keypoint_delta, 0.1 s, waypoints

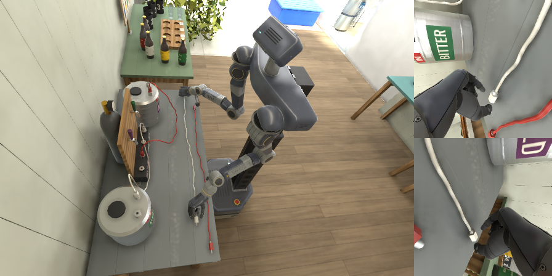R -35 1134 1242, -4 71 71, -99 8 -14, 20, tips 15 22 124, 15 71 126, 7 44 74, -9 40 66, -22 39 59. L 92 1134 307, 14 71 -69, 99 -7 13, 19, tips 15 -23 125, 15 -71 125, 6 -43 74, -10 -40 66, -21 -39 60. Base. Camera 1913, 10 80 59, 99 -13 0

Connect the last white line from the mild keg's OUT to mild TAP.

R498525507506501499497502498t500500500i500500500m500500500r500500500l500500500 L501525496495502499504501501t500500500i500500500m500499500r500500500l500500500 B500500500
